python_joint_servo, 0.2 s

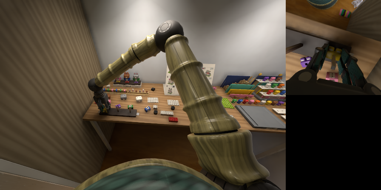R joints 118 7 51 100 -62 -55 95, 683 119 800, 0 -1 -100, 36 93 -1, 39. Torso joints 520. Base. Head -16 41. Camera 132 -24 1376, 72 -21 -66, -28 -96 0
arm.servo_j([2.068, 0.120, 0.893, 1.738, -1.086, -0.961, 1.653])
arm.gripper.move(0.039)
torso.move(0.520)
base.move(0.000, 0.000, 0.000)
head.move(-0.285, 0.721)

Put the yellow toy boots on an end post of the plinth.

arm.servo_j([2.064, 0.117, 0.888, 1.736, -1.088, -0.956, 1.653])
arm.gripper.move(0.056)
head.move(-0.283, 0.721)
